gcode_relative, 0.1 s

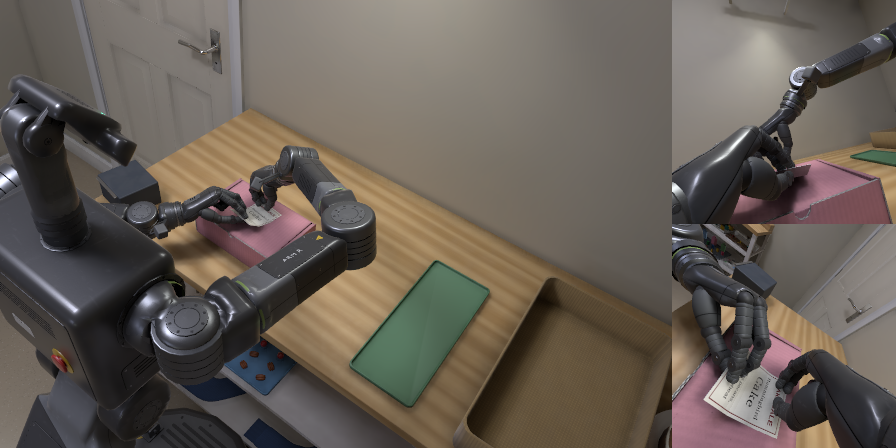R 513 75 954, 0 -1 -100, 20 98 -1, 11, tips 16 36 122, 23 62 124, 6 62 124, -10 40 63, -21 39 57. L 431 77 970, 54 -68 -50, -67 1 -74, 0, tips 15 -40 124, 23 -52 125, 6 -53 124, -10 -43 56, -22 -42 51. Base. Camera -251 -589 1893, 62 36 -70, 58 -81 9

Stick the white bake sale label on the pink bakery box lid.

T1 G91 G1 X0.0 Y0.0 Z0.0 A0.0 B0.0 C0.0 S23.0
T1 M100 (index) 0.0 1.6 -0.2
T2 M100 (index) -0.1 -1.0 0.1
T2 M100 (middle) 0.7 -1.3 -0.1
